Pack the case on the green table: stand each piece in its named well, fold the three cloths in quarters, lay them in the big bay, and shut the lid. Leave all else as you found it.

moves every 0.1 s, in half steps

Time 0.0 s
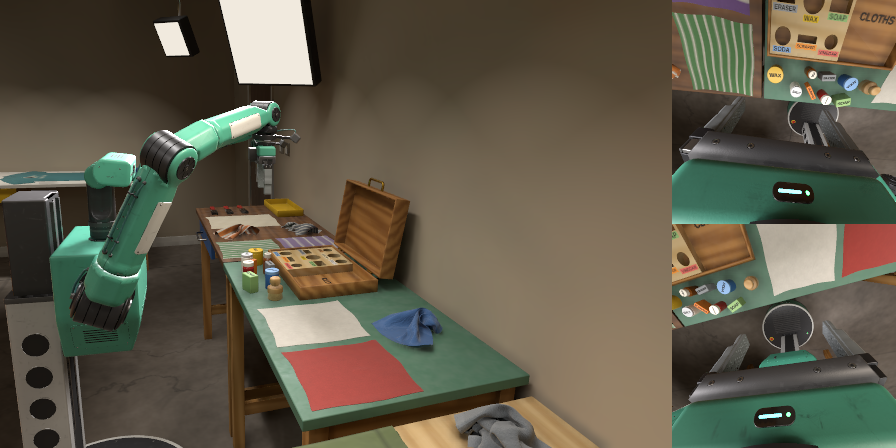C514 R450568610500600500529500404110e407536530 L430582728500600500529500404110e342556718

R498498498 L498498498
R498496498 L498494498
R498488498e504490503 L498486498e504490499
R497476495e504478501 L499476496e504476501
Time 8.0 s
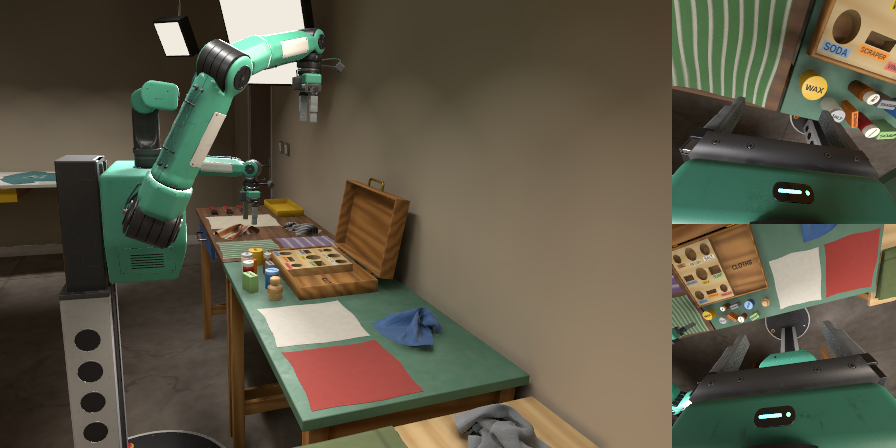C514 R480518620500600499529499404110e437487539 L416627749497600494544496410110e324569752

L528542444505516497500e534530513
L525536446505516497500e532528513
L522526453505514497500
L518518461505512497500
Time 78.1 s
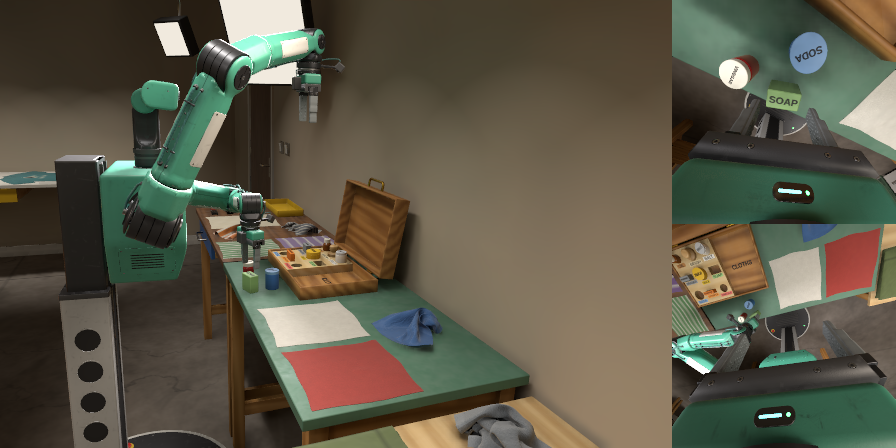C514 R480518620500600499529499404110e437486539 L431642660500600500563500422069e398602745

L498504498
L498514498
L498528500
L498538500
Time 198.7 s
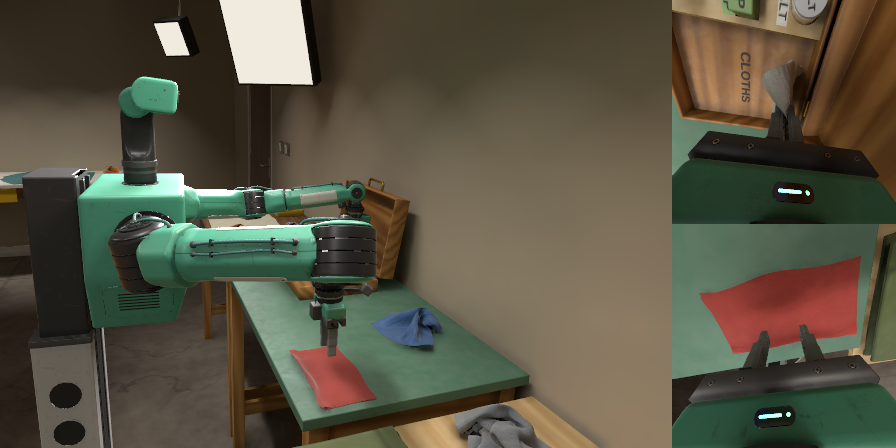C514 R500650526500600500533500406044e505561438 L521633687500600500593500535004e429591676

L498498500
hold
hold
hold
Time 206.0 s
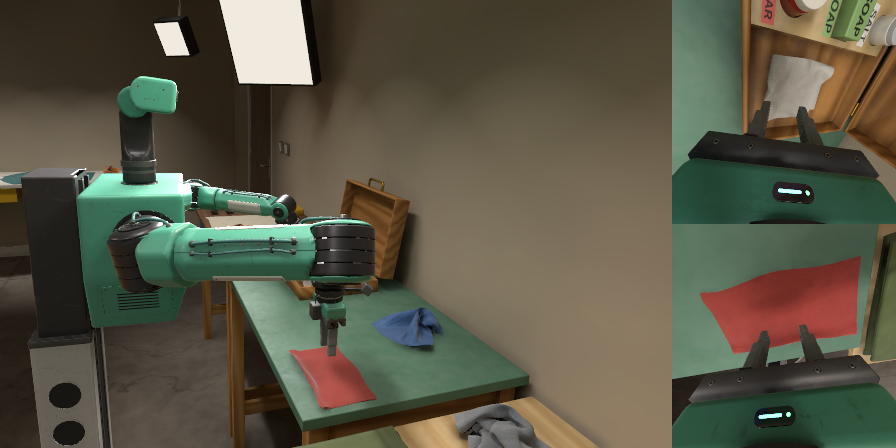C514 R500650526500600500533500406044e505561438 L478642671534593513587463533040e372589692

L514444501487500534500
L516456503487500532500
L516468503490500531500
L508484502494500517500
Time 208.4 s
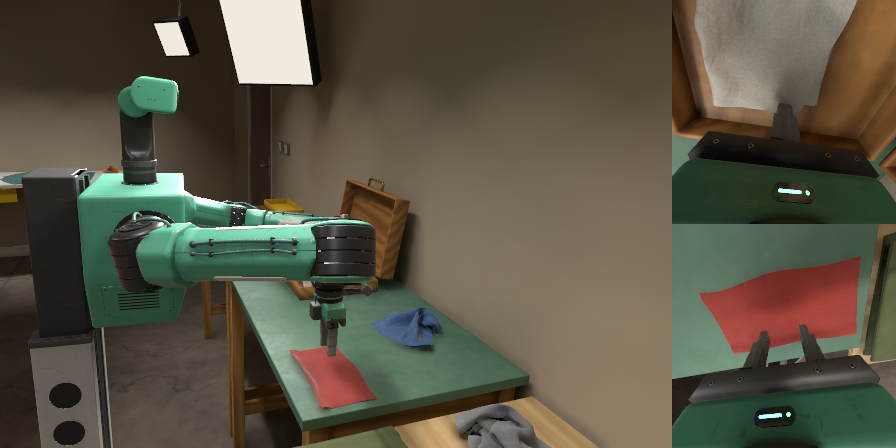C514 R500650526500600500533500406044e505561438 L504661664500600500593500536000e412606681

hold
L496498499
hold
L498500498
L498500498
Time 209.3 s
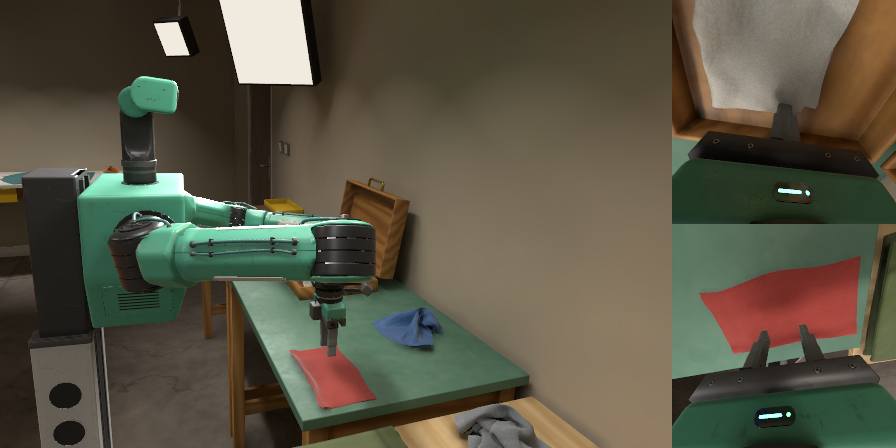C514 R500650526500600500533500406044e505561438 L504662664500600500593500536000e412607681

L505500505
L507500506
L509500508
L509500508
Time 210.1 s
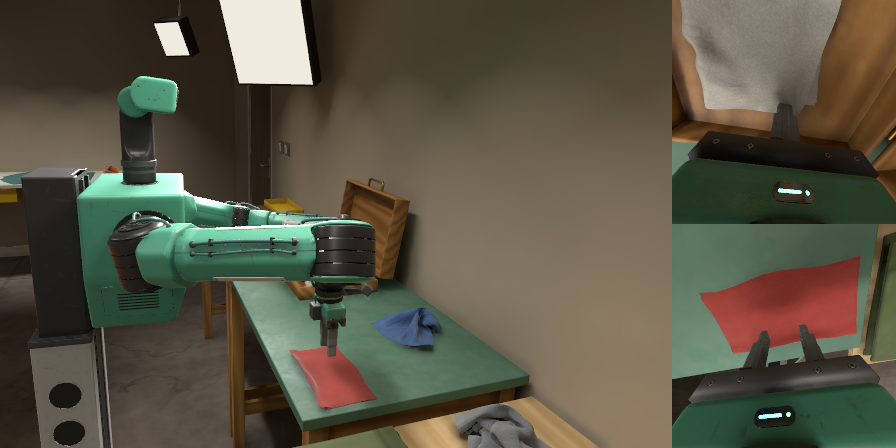C514 R500650525500600500533500406044e505561438 L508662667500600500593500536000e415607679

L504500503
hold
hold
hold
R502496500500498500488 L500486500500504500520
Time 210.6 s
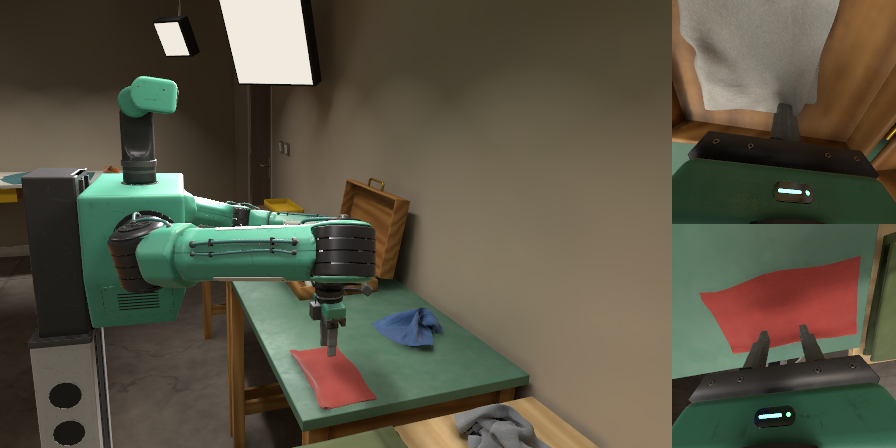C514 R500650526500600500533500406044e505561438 L508662668500600500594500535000e416607679

R508492502 L500470500500510500500
R514486503 L500446500500520500500
R520482504 L498428498500530500512
R524478505 L502420490500536498500
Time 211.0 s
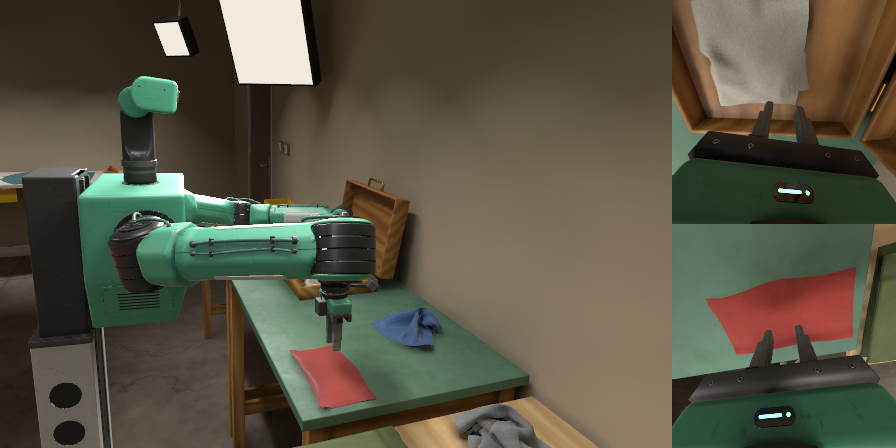C514 R504647527500600500534500406032e505560439 L509650668500600500598500519032e416603680

R525478507 L506428483500536500500
R527482510 L508450479500536500500
R529486510500502500500 L509474475500538500500
R529488510500506500500 L510488473500538500500
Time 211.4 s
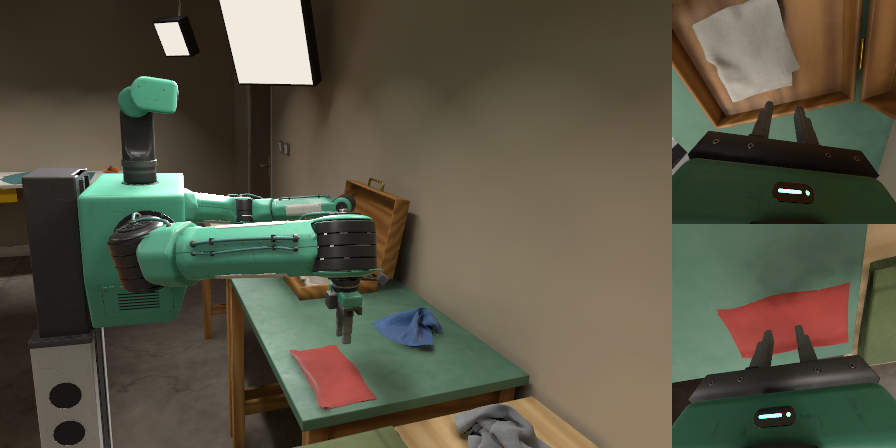C514 R510644529500600500533500406032e505559440 L510642664500600500600500495032e419599680

R528490512500508500500 L510492469500538500500e522492490
R528492514500510498500 L511494467500538500500
R527496516500510498500 L513496466500536500500
R527498516500510500500 L513498466500536500500
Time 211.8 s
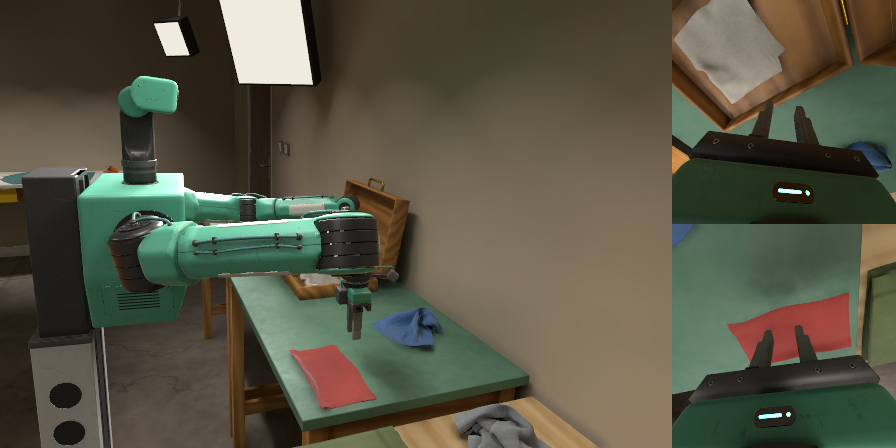C514 R517642533500600499526499403032e506559443 L514641657500600500593500464032e423598678

R527498516502512500500 L513496466500538500500
R527498516502512500500 L513496464500538500500
R527498516500510498500e507496528 L513496464500538500500
R527498516500510498500e507498528 L513496466498538500500
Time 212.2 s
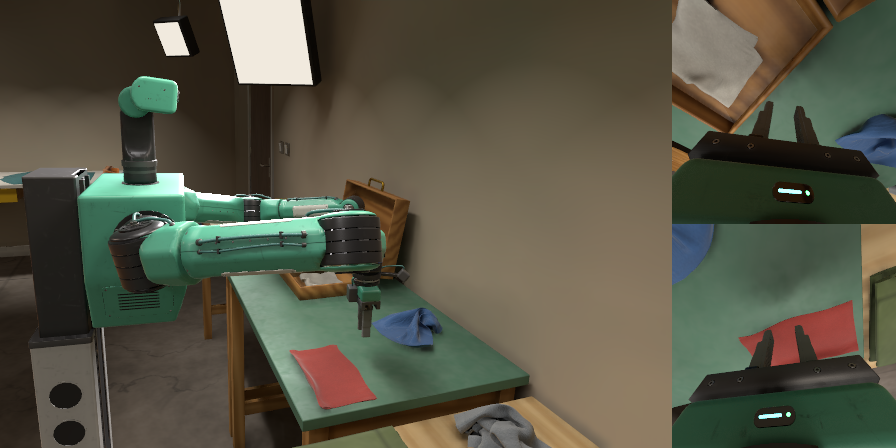C514 R523642536500600500518500402032e508559447 L517640649500600501579500439032e427598675

R527498516500510500500 L511496466498536500500
R529498516500510500500 L511496466500536500500
R527498516500510500500 L513498464500538500500
R527498516500510500500 L513498466500538500500
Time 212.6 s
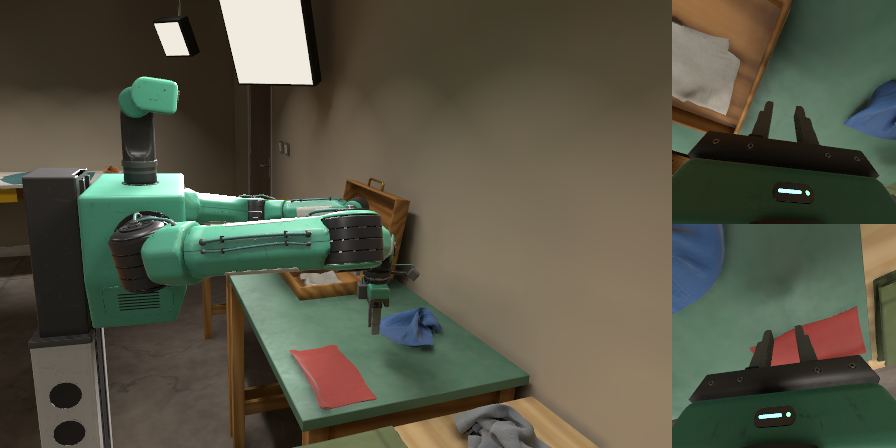C514 R529642540500600500511500401032e509560452 L520640643500600500562500421032e432598672

R527498516500510498500 L513498464500538500500e526492483
R527498516500510498500 L511498466500536500500
R527498516500512500500 L511498466500536500500
R527498516500512500500 L511502466500538500500
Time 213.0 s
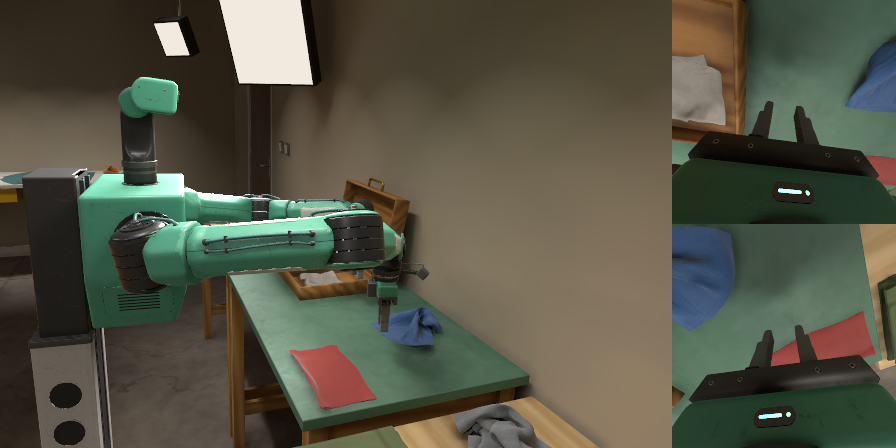C514 R536642544500600500502500400032e510561457 L523640635500600500534500406032e436597669

R529500516500510500500 L511502467500538500500
R527500516500510498500 L511502467500538500500
R527498518500510498500 L511504467498538500500
R527496516500510500500 L511504467498538500500
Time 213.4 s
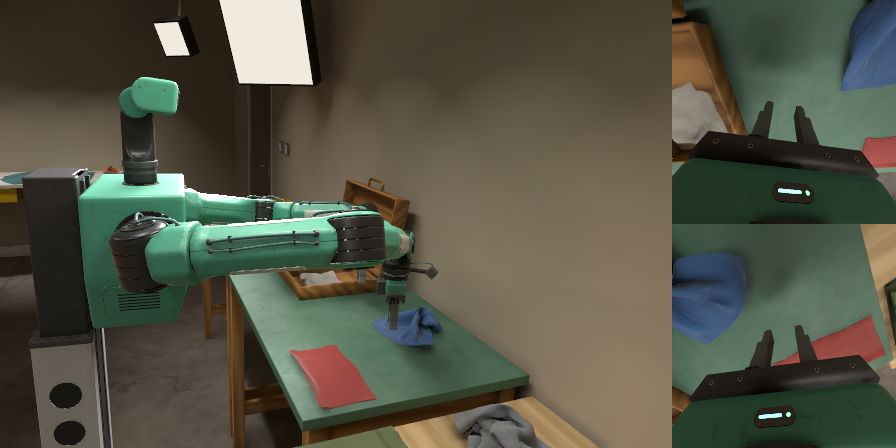C514 R541642548500600500495500400032e511562462 L525641629500600500510500400032e441597666

R527498516500510500500 L511504467500536498500
R527498518502510498500 L511502467500536498500
R529498516500512498500 L511504466500538500500
R529498516500512500500e503504537 L511504467500538500500
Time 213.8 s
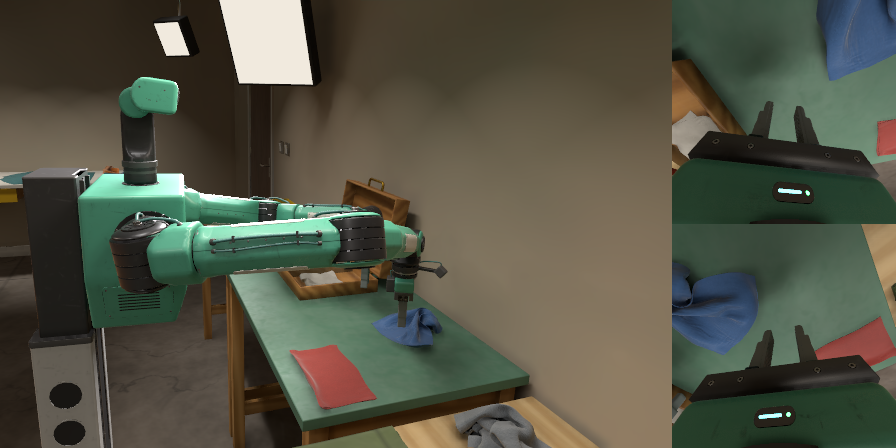C514 R548642551500600500487500401032e511564468 L528643623500600500482500402032e444598662

R527498516500510500500 L511504467500538500500
R527498516500510498500 L510502469500536500500
R527500516500510498500 L511504467500536500500
R527498516500510500500 L511504466500538500500e521492478
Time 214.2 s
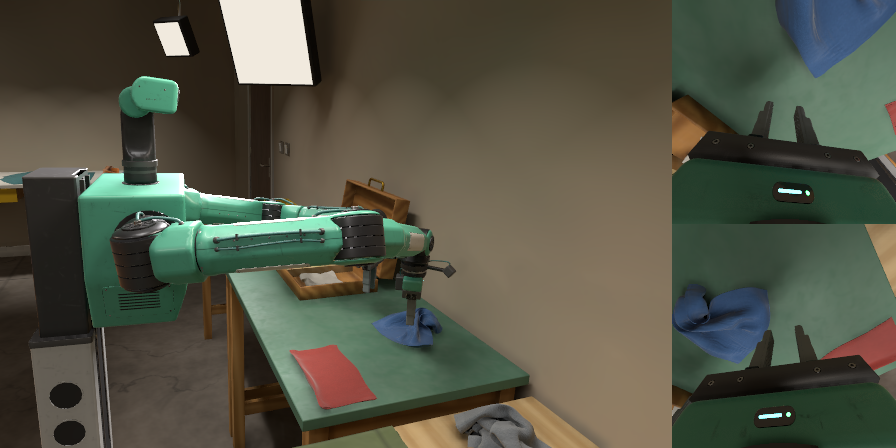C514 R555642556500600500479500402032e512564474 L531644615500600500453500412032e448598658

R527496516500510500500 L511504467500538500500
R527498518500510500500 L511502467500538500500
R527498516500512498500 L511504467500538500500
R527500516500512498500 L511504467498536498500
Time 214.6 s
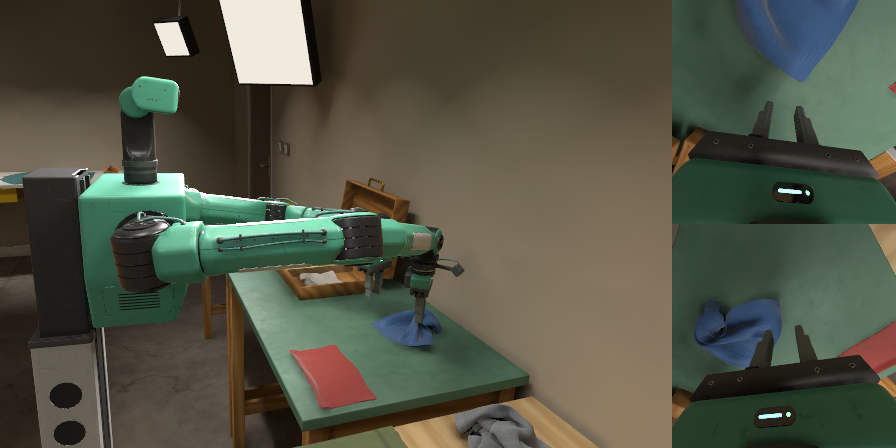C514 R561642559500600500472500404032e512567481 L534645609499600500432500427032e453596653

R525500515500512500500 L510504469498536498500
R523506515500510500500 L511502467500538500500
R522510513500508498500 L511502467500538500500
R515520507 L511504467500536500500
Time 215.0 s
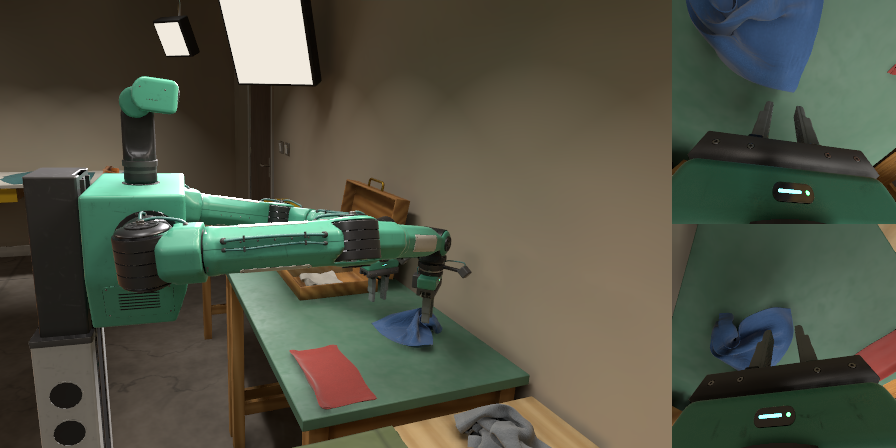C514 R566644563500600500464500407032e511570489 L537646602500600500414500448032e456596649

R505524503 L508504471500532500500
R500520500 L505502476500524500500
R498512498 L503500486500516498500
L501498494500508498500
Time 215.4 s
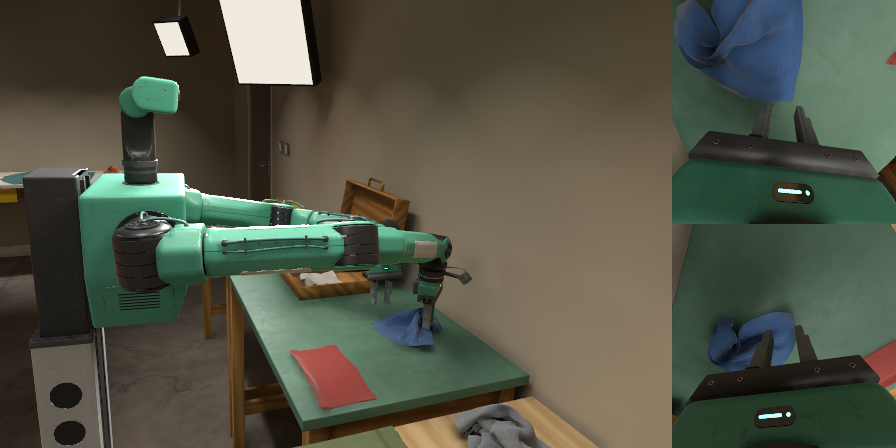C514 R567649563500600500464500407032e511573491 L539647597500600500406500466032e458597645

hold
hold
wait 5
R496508499 L498508498
R496518501500502500500 L501518496
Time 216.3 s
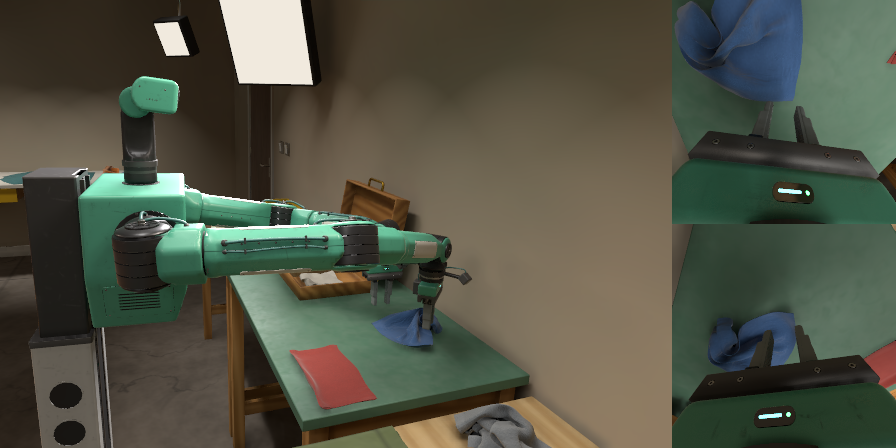C514 R567649563500600500464500407032e511573490 L539647597500600500406500466032e459597645

R493528503 L501528494
R493536505500502500500 L504536493
R491540504 L504540493
R493538503 L503540495e508512483
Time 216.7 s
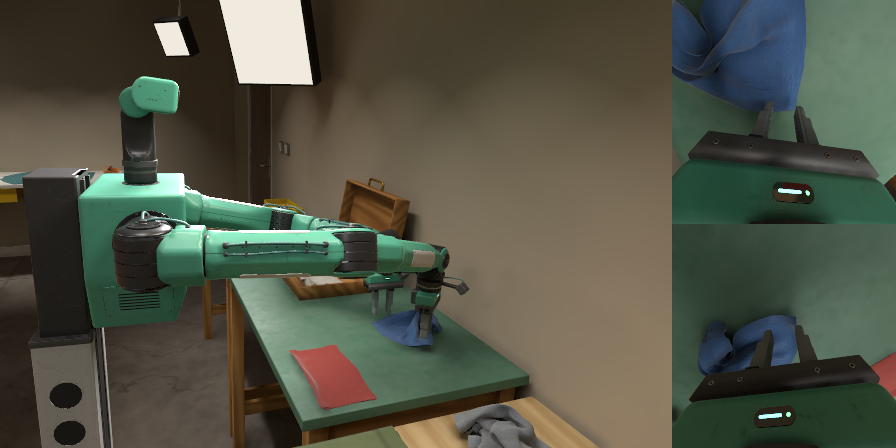C514 R566657564500600500463500407032e510578492 L540656596500600500406500466032e459601643

R496534501 L501536496
R496530499 L498530498
R498520498 L496522499
R496512497 L496512499
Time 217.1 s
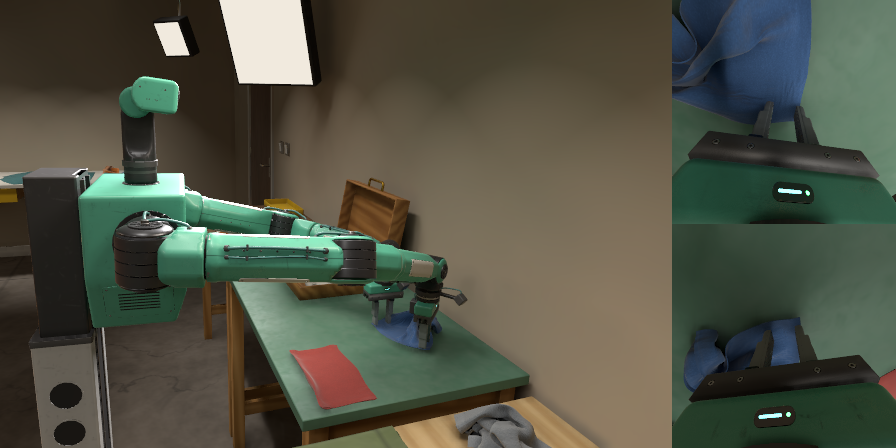C514 R566664565500600500463500407032e510582494 L540663596500600500406500466032e459603641

R496504499
hold
L498498500
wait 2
R498500500 L498500500
R498502500 L498502500
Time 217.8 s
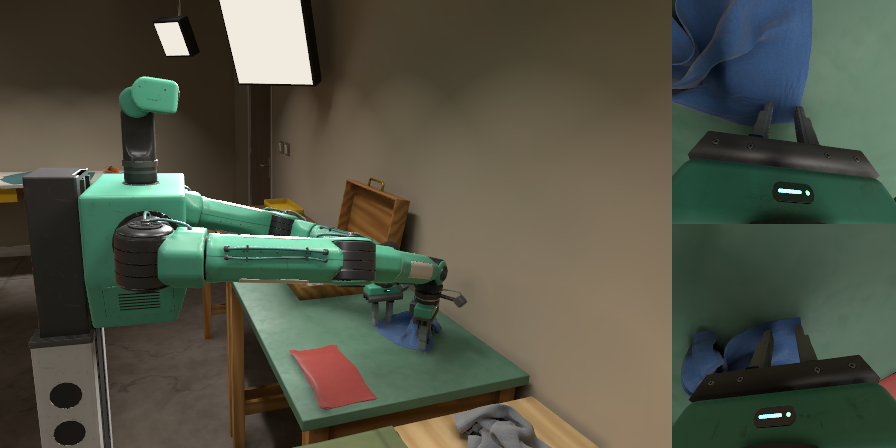C514 R566665565500600500463500407032e510583494 L540664596500600500406500466032e459603641

R498504498 L498504500
R498506498 L498504500
R496506497 L498506500
R496506499500502500490 L498506500500500500490
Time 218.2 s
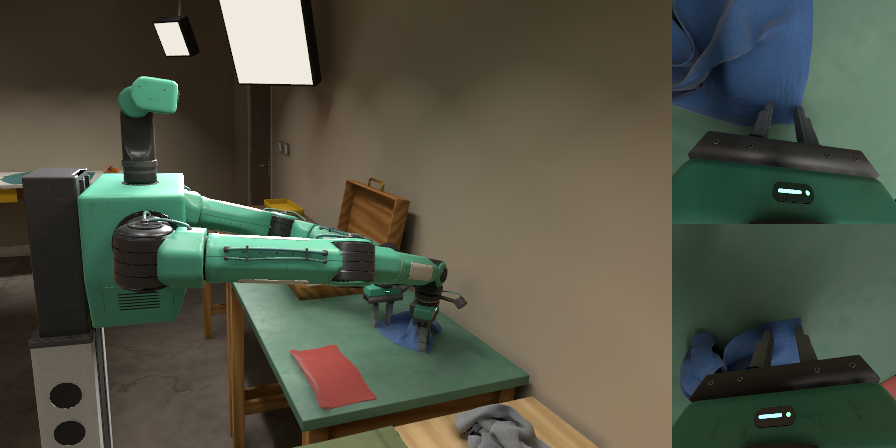C514 R566666565500600500463500407032e510583494 L540664596500600500406500466032e459604641

R498508500500502500490 L498506500500500500490
hold
L498504500500500500503
R496506497500500502494 L498506500500500502495
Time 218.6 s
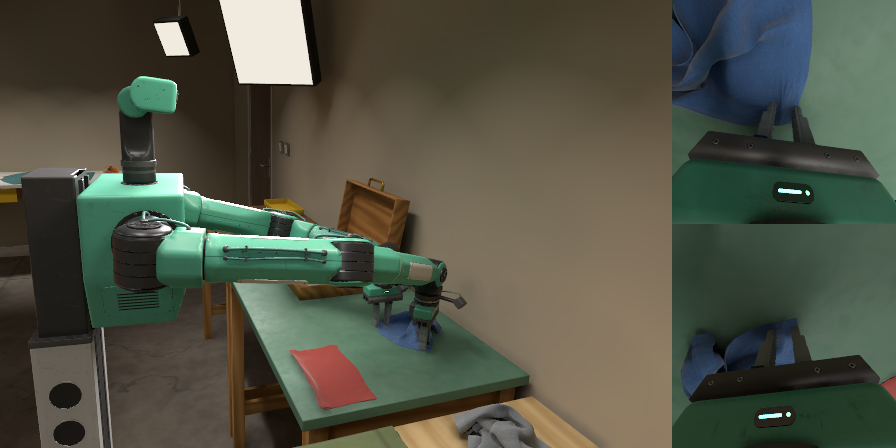C514 R566666565500600500462500408023e510583494 L540664595500600500406500467025e459604641

hold
L498504500500500500500
hold
R498506500500500500493 L498504502500500500492
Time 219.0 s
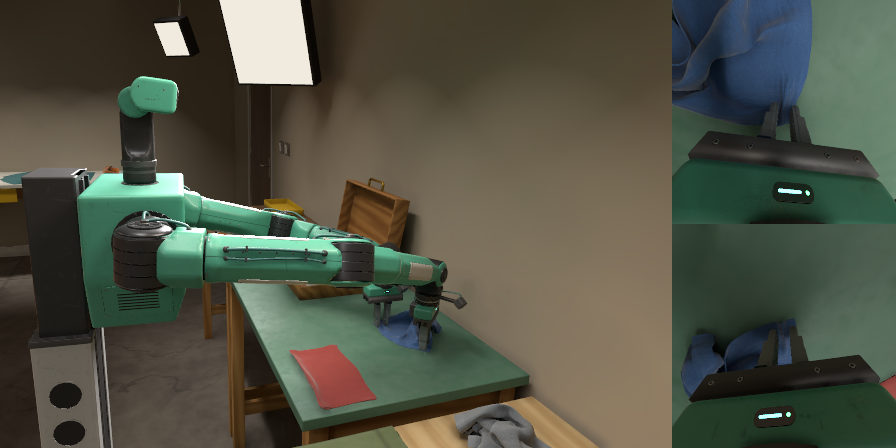C514 R566666565500600500462500408017e510584494 L540664595500600500406500467018e459604641

hold
R496506499500500500495 L500504500500500500495
R496504497500500500495 L500506500500500500495
R496506497
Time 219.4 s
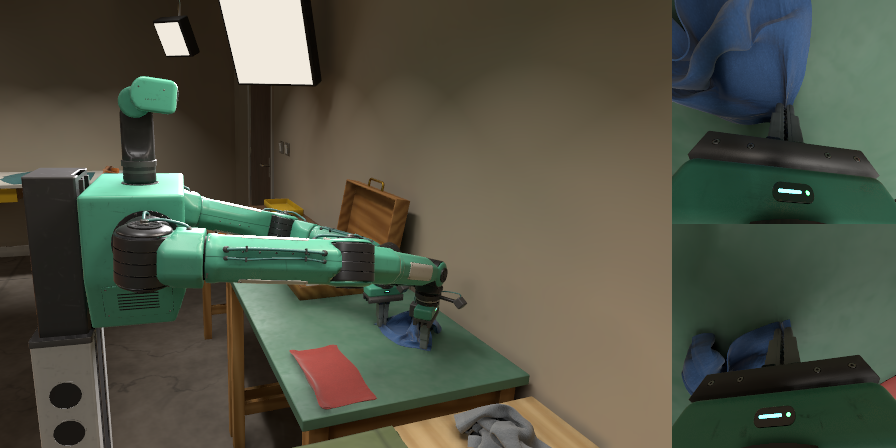C514 R566666565500600500462500408003e510583494 L540664595500600500406500467003e459604641

L498504502
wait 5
L498506500
hold
hold
L498504502
hold
hold
hold
L498506500
hold
hold
hold
L498504502
hold
hold
hold
L498506500
hold
hold
hold
L498504502
hold
hold
L498506500
hold
hold
L498504502
hold
hold
L498506500
hold
hold
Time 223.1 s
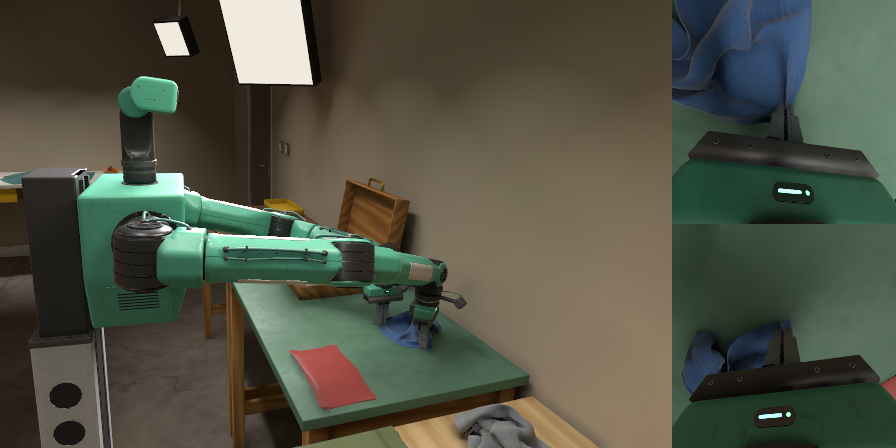C514 R566666565500600500462500408003e510583494 L540664595500600500406500467003e459604641

hold
L498504502
hold
hold
hold
L498506500
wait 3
L498504502
hold
hold
R495500497500502500500 L498498502
R495492495500504500500 L498490502
R491476492500510500500 L497476504
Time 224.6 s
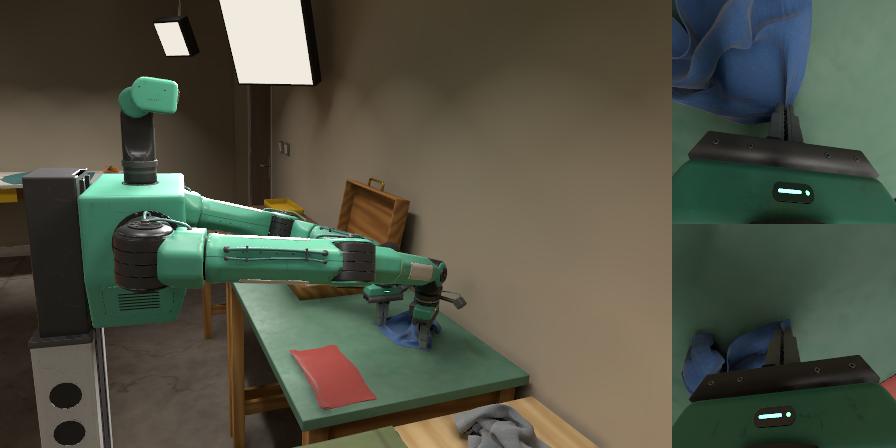C514 R566665564500600500461500408003e510583493 L540664596500600500406500467003e459604641

R488458489500516500500 L495460505
R486444489500522500500 L492448509
R483442492500524500500 L490444510
R480444498500528500500 L491444516
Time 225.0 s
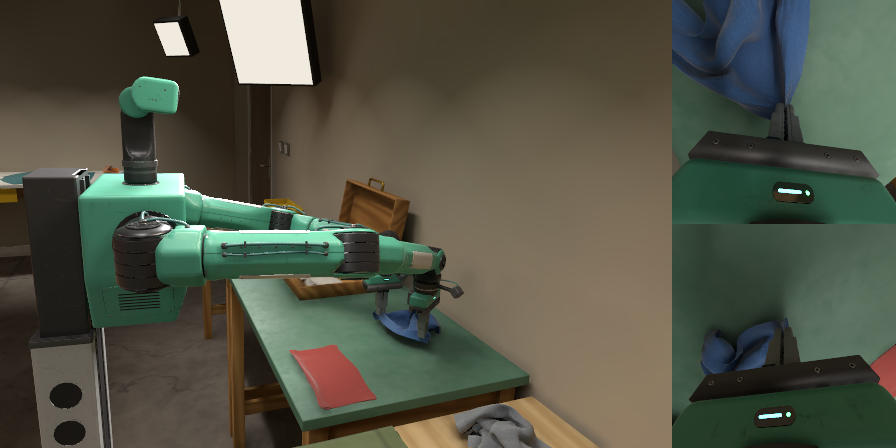C514 R564657563500600500449500414003e511575488 L539656597500600500406500467003e458600644

R476446505500530500500 L490446520
R474446507500532500500 L489446522
R472446507500530502500 L489446522
R472446509500530502500 L489446522e495474515
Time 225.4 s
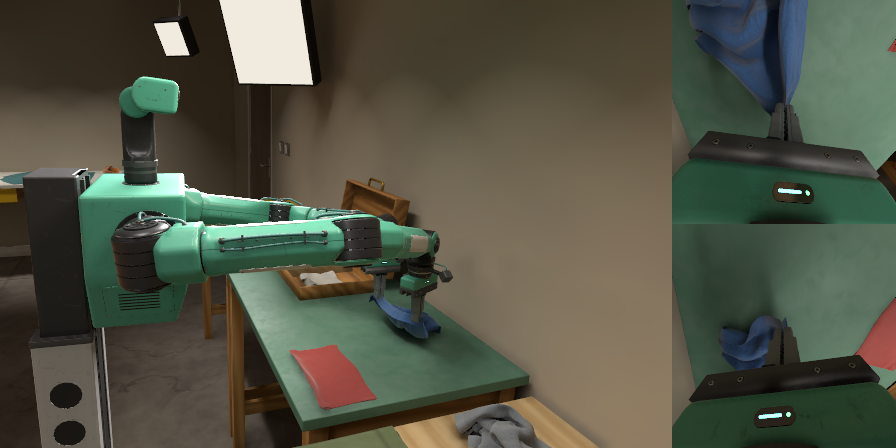C514 R559644564500600500430500429003e511568485 L537643602500600500406500467003e457595649

R474448509500532500500 L487448522e495472515
R474446509500532500500 L487448524e495472515
R474446509500530500500 L487448524
R474448509500530500500 L489446524
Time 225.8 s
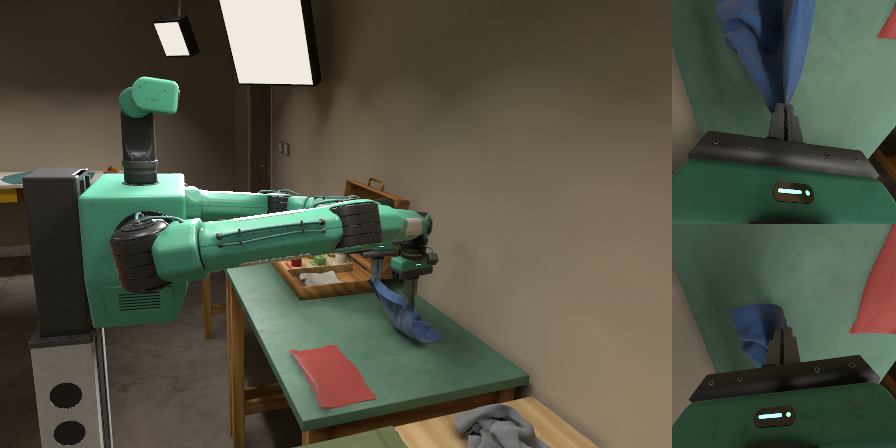C514 R554634566500600500417500445003e510560484 L535633607500600500406500467003e454589653

R476448509500530500500 L489448524
R474450515500528500500e493470515 L487450526
R475452521500522500500e490470518 L483454531
R478458528500512500500 L485458536
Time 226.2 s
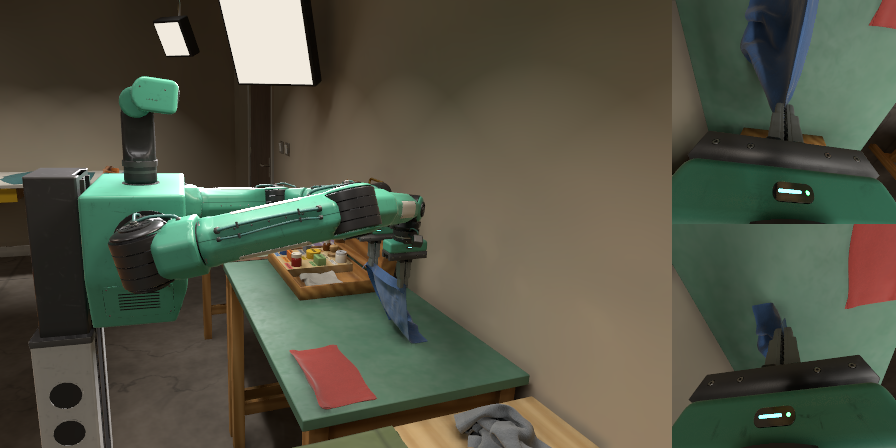C514 R549622569500600500406500465003e509553485 L532621613500600500406500467003e452584657

R479460534 L483458542
R482464537 L483462543
R482464537 L483466542
R482464537 L483464543
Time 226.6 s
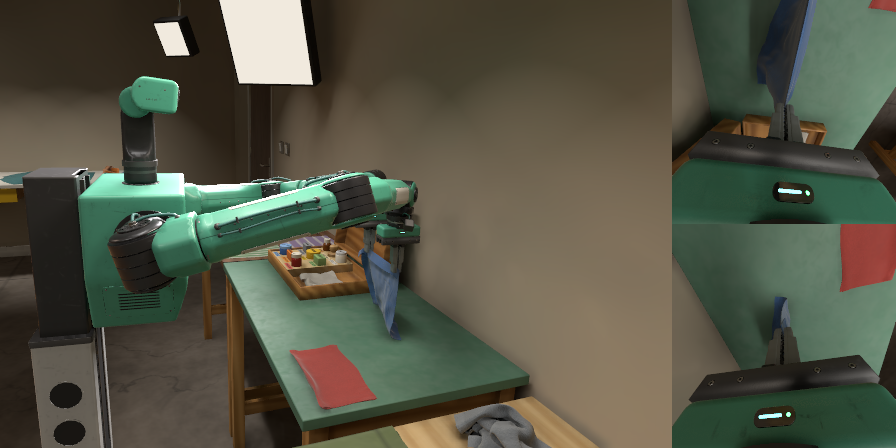C514 R545615578500600500406500467003e507549491 L529614622500600500406500467003e448581662

R482466537 L481464543e481470521
R483466535 L481464541
R483466533 L484466540
R486470528 L487472534
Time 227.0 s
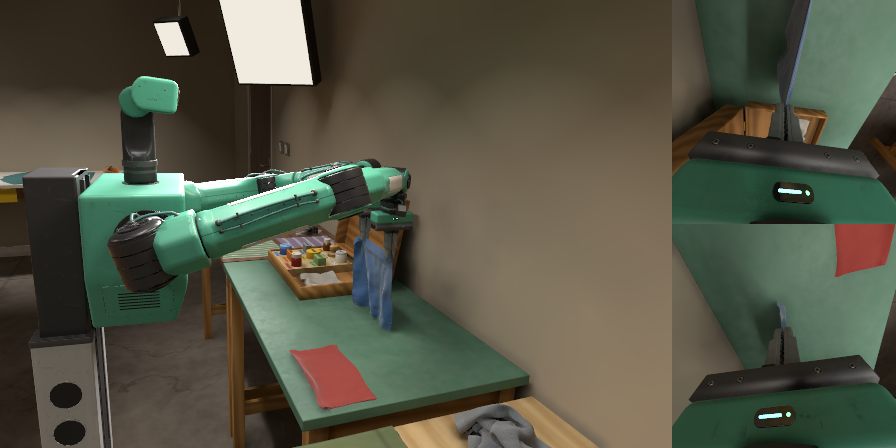C514 R541607586500600500406500467003e504547499 L526606631500600500406500467003e443576667

R490478520 L488476528e488476510
R494486511 L492482519
R495490505 L494488511
hold
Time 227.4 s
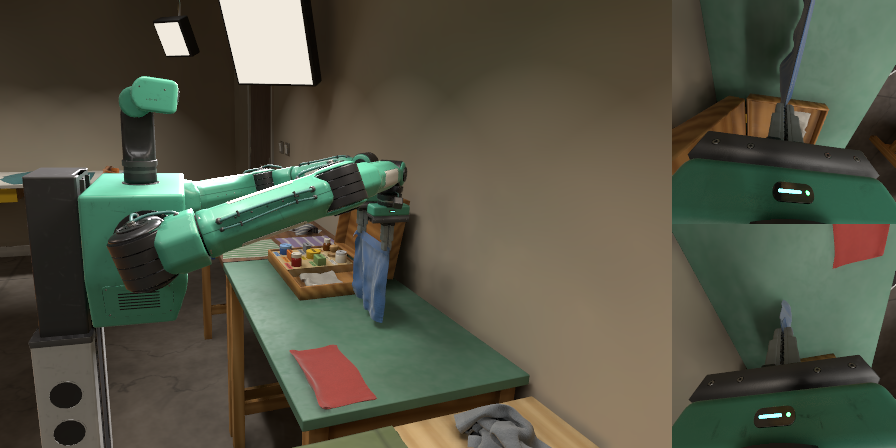C514 R539604590500600500406500467003e503546503 L524603636500600500406500467003e440572669

hold
hold
hold
hold
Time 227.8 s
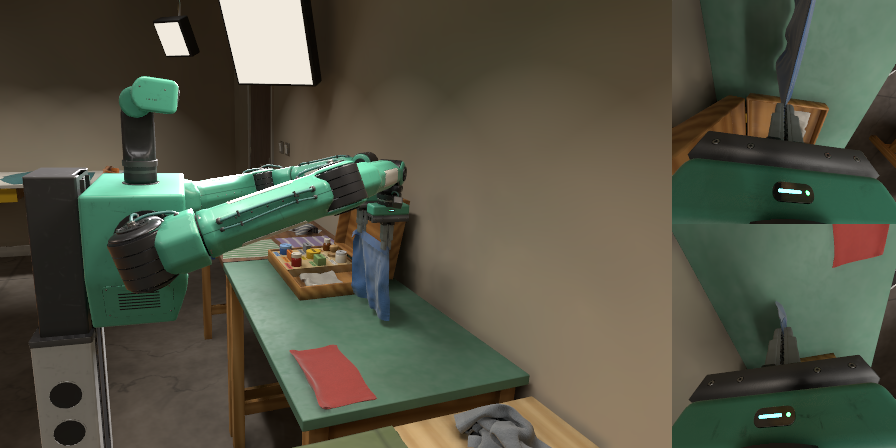C514 R539604591500600500406500467003e503546503 L524603636500600500406500467003e440572669

hold
hold
hold
hold
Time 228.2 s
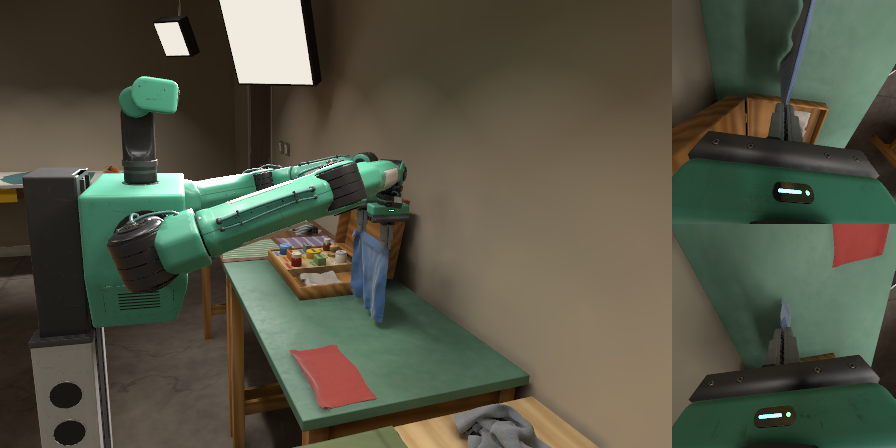C514 R539604591500600500406500467003e503546503 L524603636500600500406500467003e440572669

hold
hold
hold
hold
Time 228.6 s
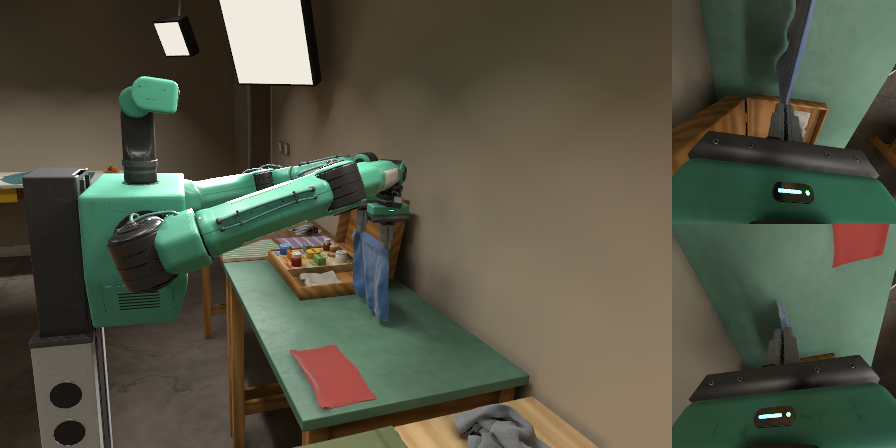C514 R539604591500600500406500467003e503546503 L524603636500600500406500467003e440572669

hold
hold
hold
hold
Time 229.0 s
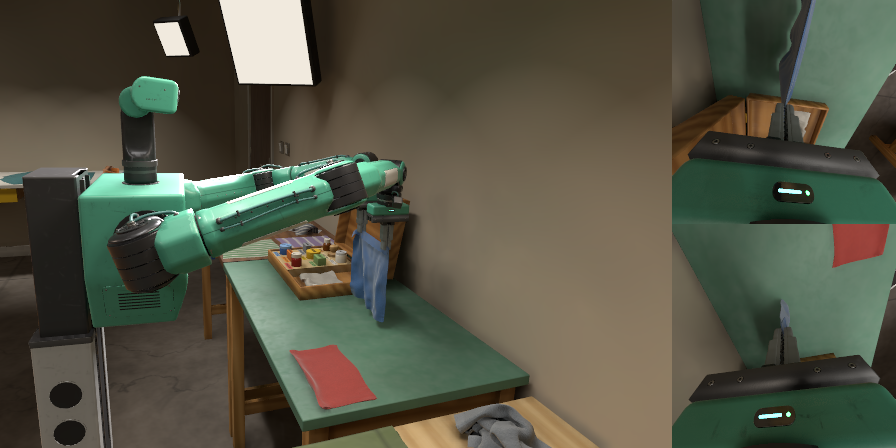C514 R539604591500600500406500467003e503546503 L524603636500600500406500467003e440572669

hold
hold
hold
hold
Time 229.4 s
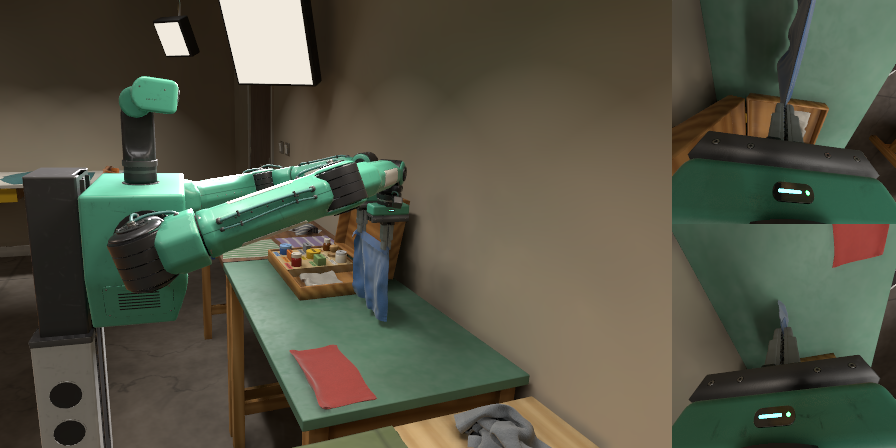C514 R539604591500600500406500467003e503546503 L524603636500600500406500467003e440572669

hold
hold
hold
hold
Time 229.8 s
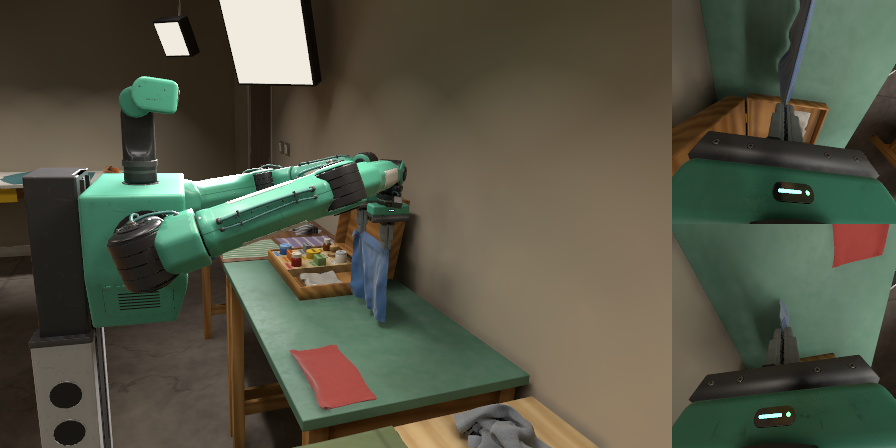C514 R539604591500600500406500467003e503546503 L524603636500600500406500467003e440572669

hold
hold
hold
hold
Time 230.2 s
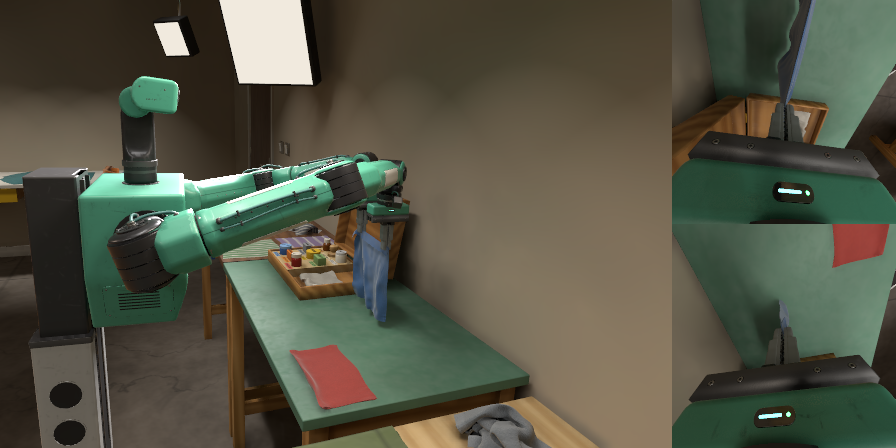C514 R539604591500600500406500467003e503546503 L524603636500600500406500467003e440572669

R497504493 L494504499
R493510494 L491510496
R483518492 L481520492
R474524489 L472524488
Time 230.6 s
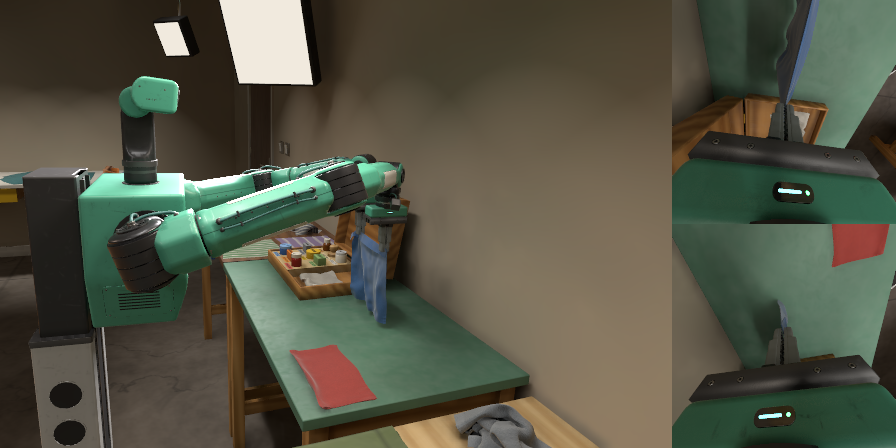C514 R537606591500600500406500467003e503546502 L522605636500600500406500467003e439574670

R466524487 L464524487
R460522484 L460520486
R460520484 L460520484
R460520484 L460520484
